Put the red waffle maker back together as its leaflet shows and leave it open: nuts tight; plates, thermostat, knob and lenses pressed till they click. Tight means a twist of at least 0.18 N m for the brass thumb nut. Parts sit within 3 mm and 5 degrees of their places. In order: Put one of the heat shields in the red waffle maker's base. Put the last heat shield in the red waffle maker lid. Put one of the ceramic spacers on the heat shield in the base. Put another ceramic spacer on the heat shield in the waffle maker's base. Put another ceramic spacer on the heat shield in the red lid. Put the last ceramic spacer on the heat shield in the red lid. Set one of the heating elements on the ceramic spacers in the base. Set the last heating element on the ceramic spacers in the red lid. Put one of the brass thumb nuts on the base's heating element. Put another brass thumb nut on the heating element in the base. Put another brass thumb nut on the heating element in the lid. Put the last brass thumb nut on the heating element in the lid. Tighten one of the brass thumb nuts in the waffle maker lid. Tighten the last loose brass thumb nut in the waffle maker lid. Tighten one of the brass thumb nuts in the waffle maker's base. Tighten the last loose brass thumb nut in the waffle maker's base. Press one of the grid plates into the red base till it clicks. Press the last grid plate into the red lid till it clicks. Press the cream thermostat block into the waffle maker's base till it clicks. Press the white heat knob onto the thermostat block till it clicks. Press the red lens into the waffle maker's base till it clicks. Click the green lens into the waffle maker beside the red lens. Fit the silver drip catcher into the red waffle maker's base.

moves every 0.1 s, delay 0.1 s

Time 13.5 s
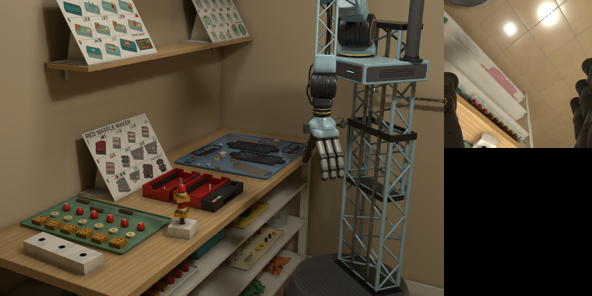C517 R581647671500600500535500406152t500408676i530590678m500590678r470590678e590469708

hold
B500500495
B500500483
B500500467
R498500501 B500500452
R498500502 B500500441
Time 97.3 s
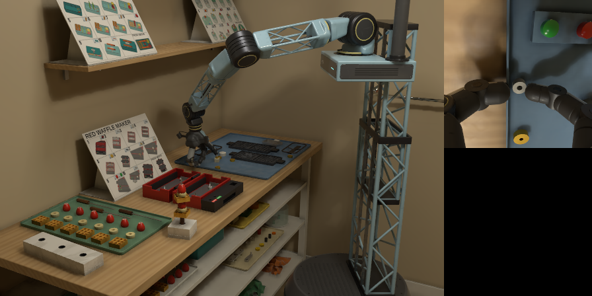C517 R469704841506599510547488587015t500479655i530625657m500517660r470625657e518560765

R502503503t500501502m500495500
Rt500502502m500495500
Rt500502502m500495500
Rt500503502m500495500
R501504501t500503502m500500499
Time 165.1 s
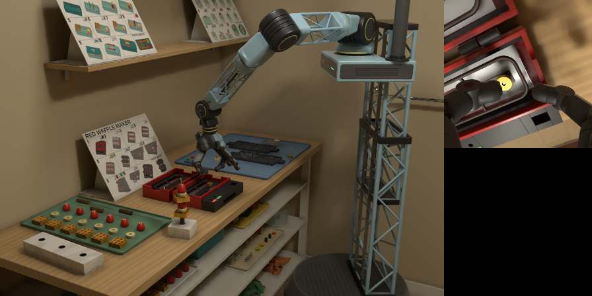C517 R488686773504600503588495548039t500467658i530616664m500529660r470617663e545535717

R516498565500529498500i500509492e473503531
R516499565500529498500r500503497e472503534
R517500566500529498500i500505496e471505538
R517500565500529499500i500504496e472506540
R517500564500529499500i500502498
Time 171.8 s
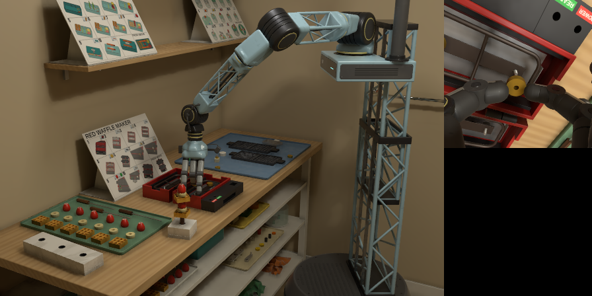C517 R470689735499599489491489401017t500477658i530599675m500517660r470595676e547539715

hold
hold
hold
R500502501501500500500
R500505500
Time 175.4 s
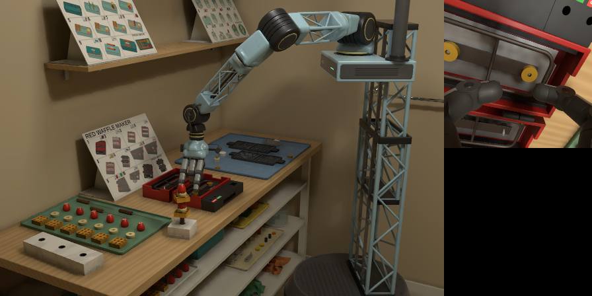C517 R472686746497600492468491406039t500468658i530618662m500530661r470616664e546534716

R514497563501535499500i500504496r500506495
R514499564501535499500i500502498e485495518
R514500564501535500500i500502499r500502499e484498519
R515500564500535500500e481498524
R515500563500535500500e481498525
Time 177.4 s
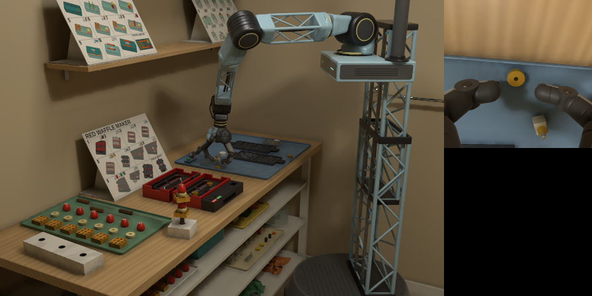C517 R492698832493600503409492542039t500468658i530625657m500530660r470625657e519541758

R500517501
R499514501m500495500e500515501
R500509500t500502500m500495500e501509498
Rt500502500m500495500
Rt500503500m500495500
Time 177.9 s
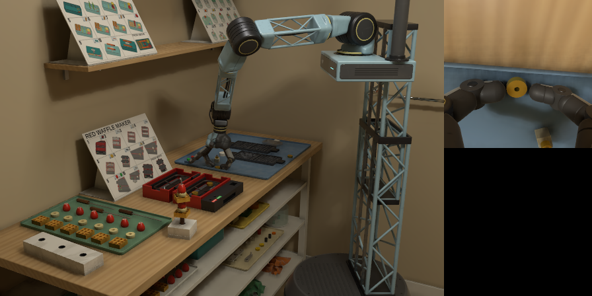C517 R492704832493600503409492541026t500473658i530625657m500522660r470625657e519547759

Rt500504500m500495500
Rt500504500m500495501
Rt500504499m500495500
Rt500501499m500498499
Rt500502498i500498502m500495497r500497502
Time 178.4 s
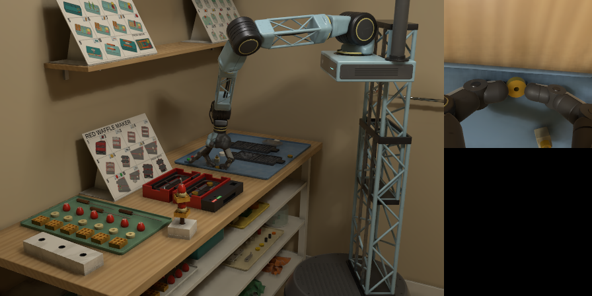C517 R492704832493600503409492542018t500476658i530625657m500518661r470625657e519547759

Rt500503498i500496503m500494497r500496504
Ri500495504r500494505
Rr500493505
R500499500i500494505r500496503
R500495500r500496503
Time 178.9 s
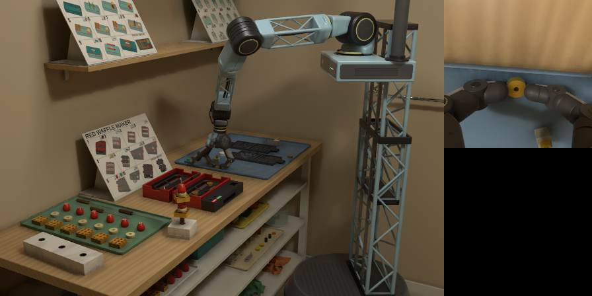C517 R492704832493600503409492541018t500476658i530619662m500517660r470616664e519547759

R500486500
R499476499500499500500
R493467490500496500500t500505498i500499501m500493496r500496502e505473488
R485462478500493500500i500498501m500492496r500496503e510470478
R475467463500489500500t500506498i500499501m500491496r500495503
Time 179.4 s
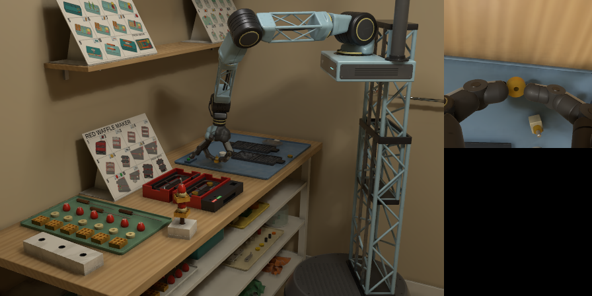C517 R489691828492600503407492537017t500477658i530614666m500517660r470612667e521536754

R469476454500486499500t500506497i500499501m500490495r500496503
R465485449500485499500t500507497i500497502m500489495r500495503
R464491447500484500500i500499501m500488494r500495503e515498472
R463494446500484500500
R464497446500484500500t500508496i500498501m500487493r500495502
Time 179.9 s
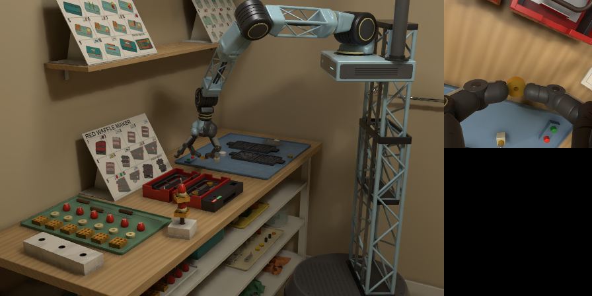C517 R472684802492600501401492511017t500477658i530613667m500517660r470605671e528531740

R463497447500484500500t500509496i500498501m500486493r500495502
R464498447500484500500i500497502m500485492r500495503
R464497447500484501500t500510495i500494503r500496502
R464498446499484501500i500493504m500484491r500496502
R464499447499484501500
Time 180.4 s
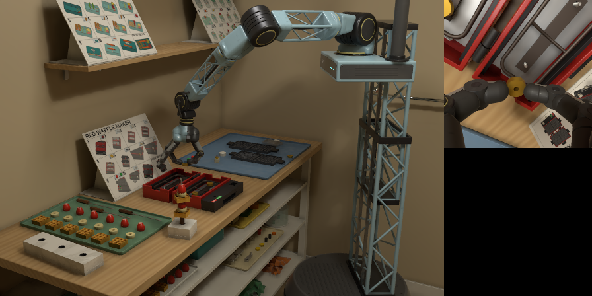C517 R453682775493600499402493483017t500477658i530605671m500517660r470598675e533537732

R464501448499484500500i500493504r500497501
R467506452499485500500
R473513460500487501500
R483519476500492501500
R493519489499497501500
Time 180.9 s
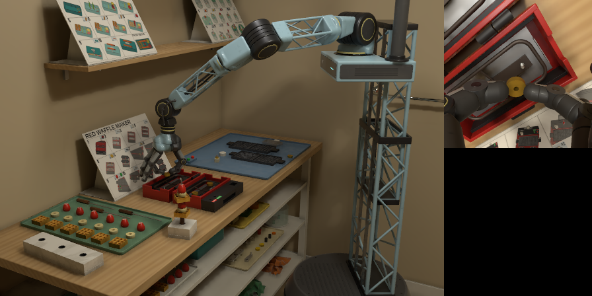C517 R438686753494600498409493460017t500477658i530599675m500517660r470595676e533550731

R498513499
hold
R500500501
hold
hold
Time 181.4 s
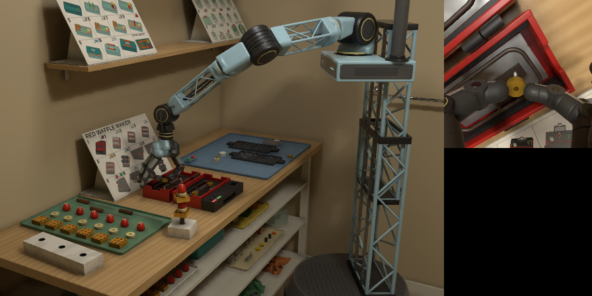C517 R438690753493600497409492460017t500477658i530599675m500517660r470595676e533552733

R500502500
R500504500
R500506500
R500506500500500501500
R500506500
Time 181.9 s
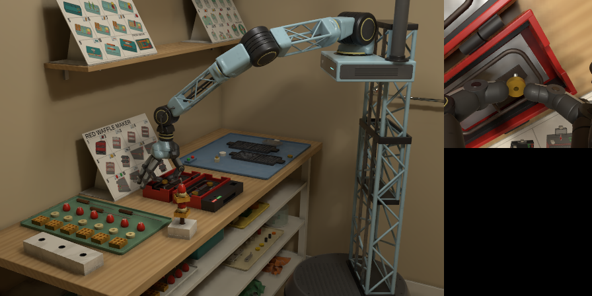C517 R437692753493600497409492460017t500477658i530599675m500517660r470595676e533554733

R500506500
R499506500
R500506500
R500505500
R500505500
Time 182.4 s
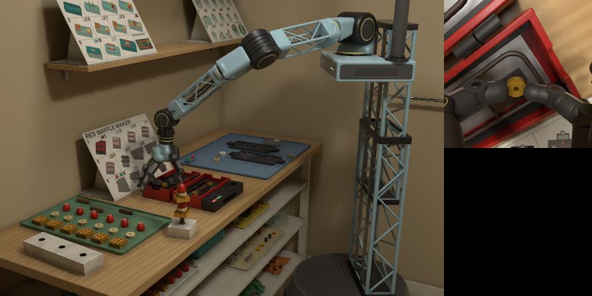C517 R437695752492600497409492460017t500477658i530599675m500517660r470595676e533557734

R500505501
R500505500
R500503500
hold
R500500500
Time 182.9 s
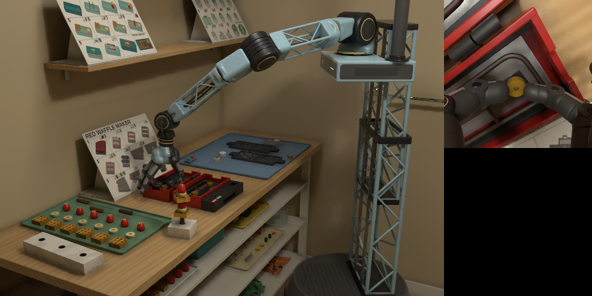C517 R437697753492600497409492460016t500477658i530599675m500517661r470595676e532558734

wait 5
R500499500t500506498i500499500m500490495
Rt500501499i500499500m500498499
R500498500t500499500i500501500m500501500
Ri500501500
R500496500t500498500m500502500
R500494500t500498500i500503498m500503500r500504498
R500486501t500495500i500514492m500507500r500514493
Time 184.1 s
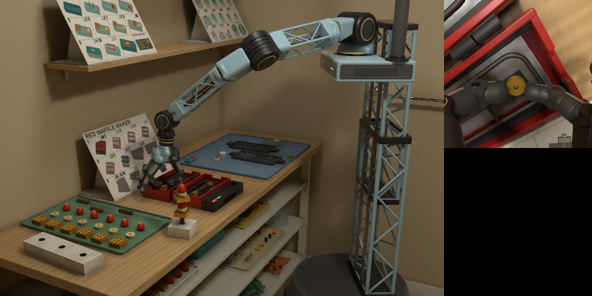C517 R437695752492600497409491460019t500476658i530599675m500518661r470595675e533557734

R503478503t500493500i500519487m500509500r500522487
R515471513500498500500t500491500i500518487m500510500r500520488
R528470524500495500500m500507499r500512491
R540477535500494499500t500497500i500508493r500509493
R546486540501493499500i500508494r500506495
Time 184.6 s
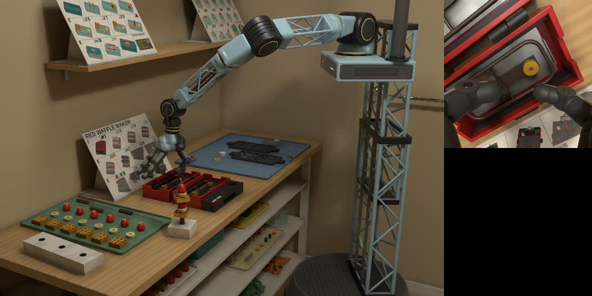C517 R447683761491600496411490455039t500467658i530617664m500530660r470620661e534539730

R550494543501492499500i500507494
R551497543501492499500i500505496
R551499544500492499500i500503497r500501499
R550500544500493499500
R550501544500493498500i500502498
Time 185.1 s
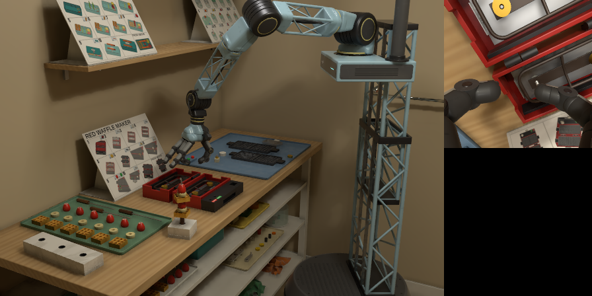C517 R473681782492600495418490443040t500467658i530622660m500530660r470624657e532524735

R551501543501492498500i500505496
R551500543501492499500
R551500543500492499500i500502498e492496515
R550500543500493499500e492502513
R550500543500493499500e492507511
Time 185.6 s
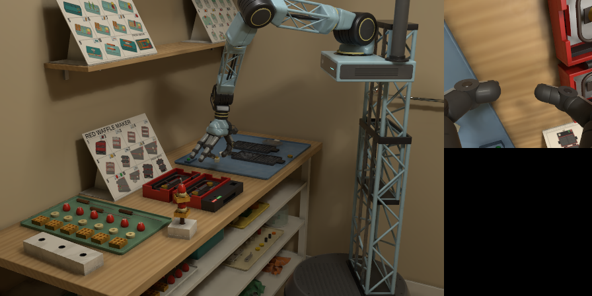C517 R499681804493600494427491432040t500467658i530625657m500530660r470624657e528520744

R550500542501492499500
R550500543501492499500
R550500543500492499500e489519516
R550500543500493499500e488522519
R551500543500493499500e488528520
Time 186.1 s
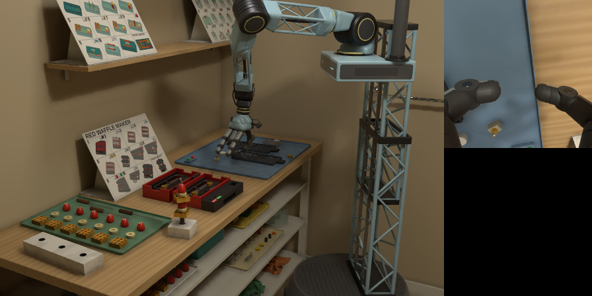C517 R524681825495600494437492423040t500467658i530625657m500530660r470624657e523528751

R550500542500492500500
R550500543500492500500
R550500543500492499500e487534532
R551500543501493499500e489537533
R551501542501493499500e490538538
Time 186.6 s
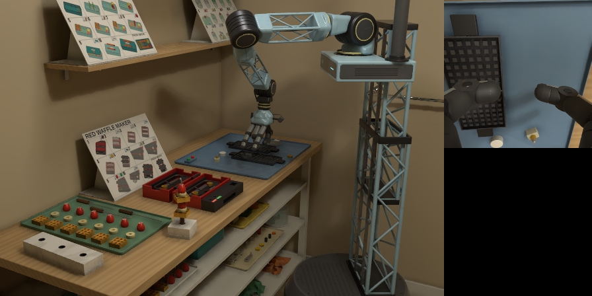C517 R550681847496600493448492415040t500467658i530625657m500530660r470624657e516544766

R550502542500493500500e490538544
R550503543500492500500e493541549
R550508542500492500500e497547550
R548514540500493500500e501550550
R540524533500494499500
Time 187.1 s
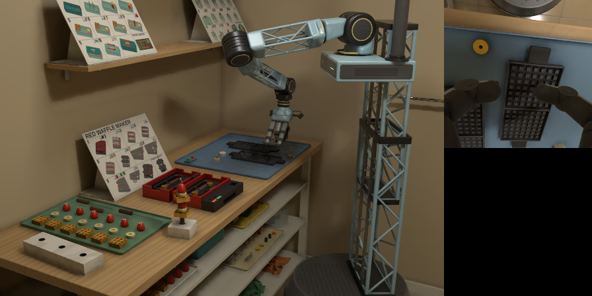C517 R575684868496600492461492409040t500467658i530625657m500530660r470624657e514567790

R530532525501496499500
R516532513501498500500
R506525504
R500514500
hold
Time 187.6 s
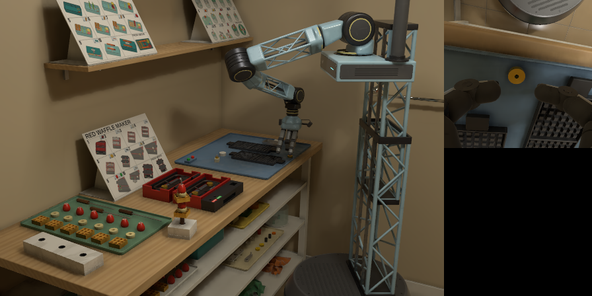C517 R584698875497600492464492407040t500467658i530625657m500530660r470624657e517581801

hold
hold
R500506499t500504500m500497500
R500513499t500506500m500495500e504510498
R500517499
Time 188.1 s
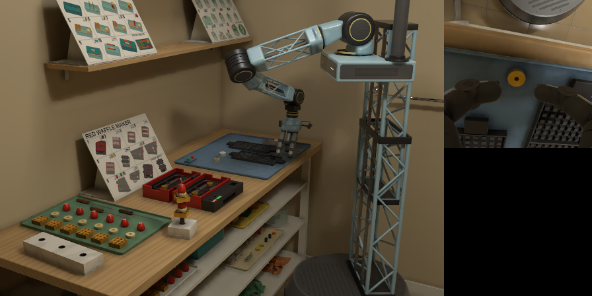C517 R583700875497600493464492407035t500470658i530625657m500528660r470624657e517582800

R501515499t500504500m500495500
R500509499m500495500
R500503500t500502500m500495500
Rt500503500m500495500
Rt500504499m500495500
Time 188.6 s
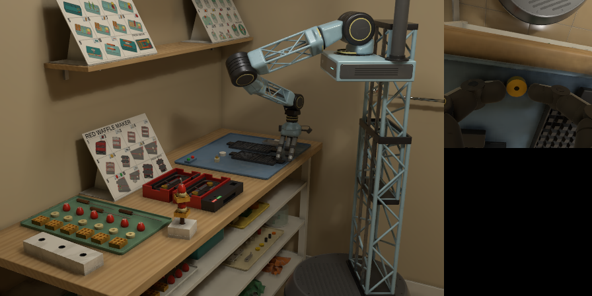C517 R583704874497600493464492407023t500474658i530625657m500521660r470624657e518585800

Rt500504499m500495500
Rt500504499m500495500
Rt500500499m500498499
Rt500502498i500496504m500495497r500496504
Rt500503499i500494505m500494497r500495505
Rr500493506
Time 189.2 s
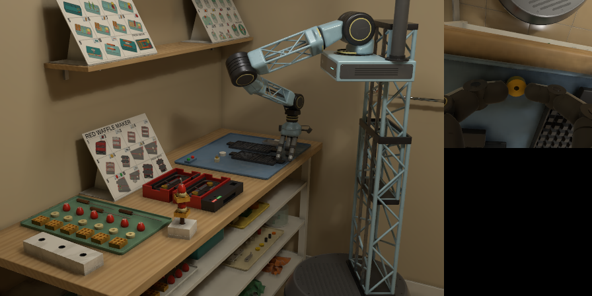C517 R583704874497600493464492407018t500476657i530623659m500518660r470623658e518585800

Rt500504499i500496504m500493497r500496503
R500498500i500494505r500497502
R500495500t500505498i500493505m500491496r500495503
R499486499t500506498i500495503m500491496r500493505
R497476497500501500500t500507497i500497502m500490495r500492505
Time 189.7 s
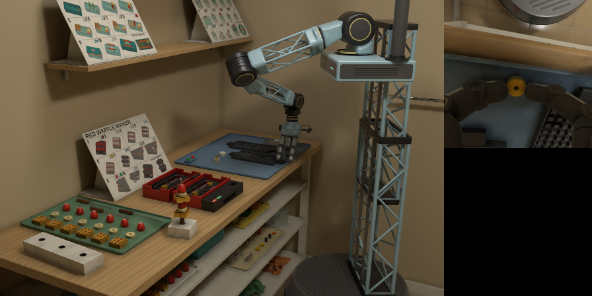C517 R584703874497600493464492407018t500476658i530613666m500517660r470615665e518583800

R485468489500508500500i500495503m500489495r500493505e490466487
R471466480500517500500t500508496i500493504m500488494r500493504e487449478
R457472470500524500500i500494504m500487494r500494504e488437470
R451482464499528500500i500494504m500487493r500495503e491433469
R448490462499530500500t500509496i500494503m500486493r500495503e496436470
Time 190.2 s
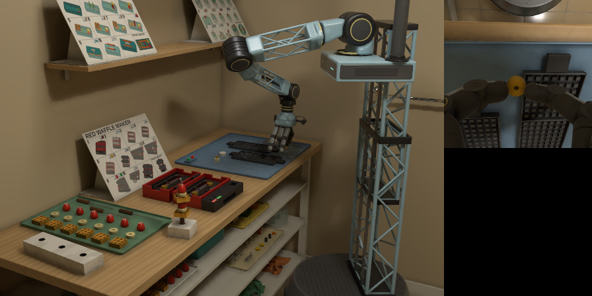C517 R570688865495600494442492419018t500476658i530606671m500517661r470604672e512558789

R446494461499531500500t500510495m500485492r500495502
R444497459500531500500i500496502r500496502
R444498459500531500500i500496502m500484491r500496502e505442480
R445498459500531500500e507447486
R445498460499531500500i500496502r500497501e507450493
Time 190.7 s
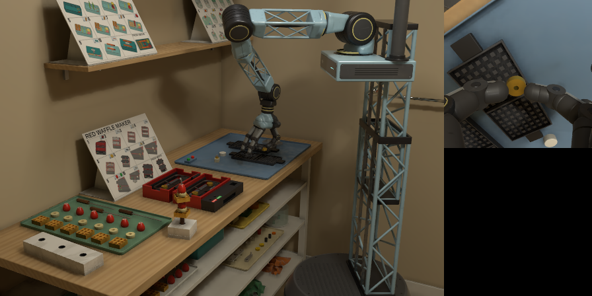C517 R543686845493600498408492462018t500476658i530598675m500517661r470598675e514528778

R445498460499531500500e507453501
R445498459499532500500e507457509
R444498459500532500500e506461518
R445499459500531500500e504467530
R447498461500530500500e502473543
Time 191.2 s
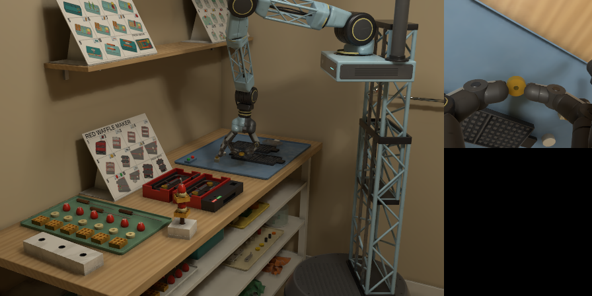C517 R514685824493600502402493517018t500476658i530595676m500517661r470595676e517507784

R449499463500529501500e501481553
R447498463499530501500e500491557
R447498461499531500500e498503548
R445497459499531500500e497510530
R444498459499530501500e495517511
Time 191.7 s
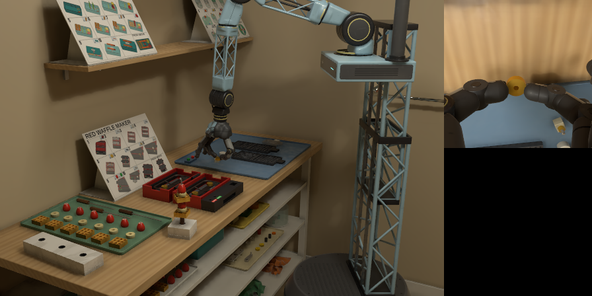C517 R487684805495600505425492565018t500476658i530595676m500517661r470595676e517504807

R445499459499531501500e494520496
R445499460500531501500e493524487
R448502461500529500500
R452505464500527501500
R465511474500520501500
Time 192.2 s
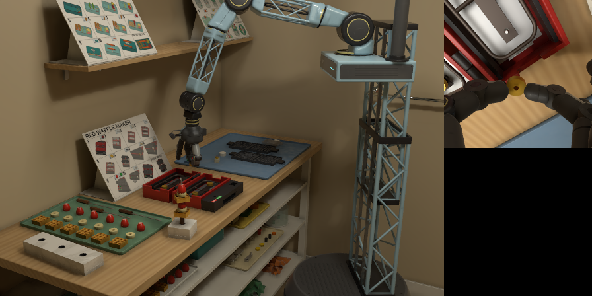C517 R459684785499600507470493595018t500476658i530595676m500517661r470595676e513518802

R481517486500511501500
R493515496
hold
hold
R501499500500500501500
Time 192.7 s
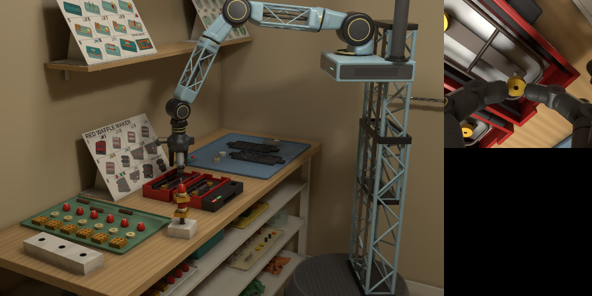C517 R451690779499600508484492598018t500476658i530595676m500517661r470595676e512525798

hold
hold
R500502500
R500504500
R500506501499500500500
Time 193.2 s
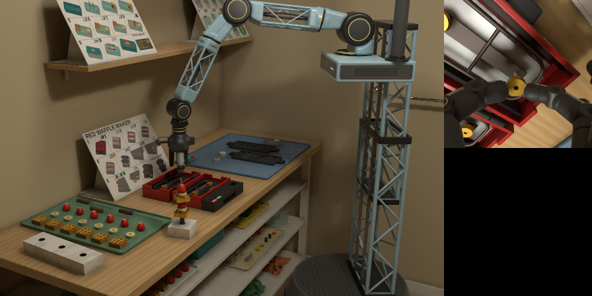C517 R452690779499600508484492598018t500476658i530595676m500517661r470595676e512526798

R500505501
R501506501499500500500
R501506500
R500506500
R500506501499500500500
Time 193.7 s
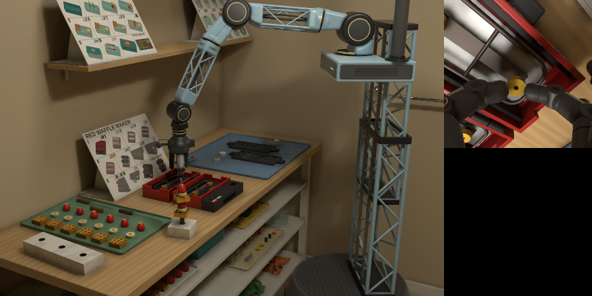C517 R452693779499600506484493599018t500476658i530595676m500517661r470595676e511529799

R500506501
R500506501
R500505500
R500504500
R500502500
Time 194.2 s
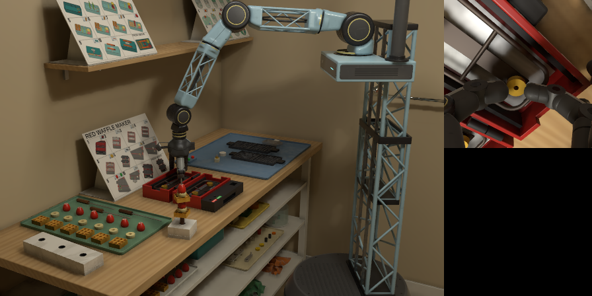C517 R452696780499600506484494599018t500476658i530595676m500517661r470595676e511531799

hold
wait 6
Rt500505498m500491496
R500499500t500499500m500499500
R500498500m500501500
hold
